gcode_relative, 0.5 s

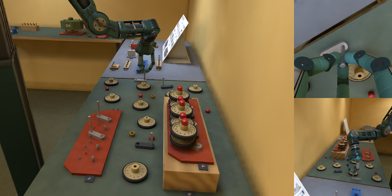R 511 108 71, 0 0 -100, 6 -100 0, 6, tips 0 -12 152, 10 6 152, -9 5 152. Base. Camera 56 -965 500, 36 81 -46, 92 -39 2

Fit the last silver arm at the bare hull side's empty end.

G91 G1 X-0.1 Y-0.4 Z10.5 A0.6 B-2.3 C0.2 S0.0
M100 (thumb) 0.0 6.7 -4.2
M100 (index) -8.5 -4.9 -5.7
M100 (middle) 8.0 -4.4 -6.5
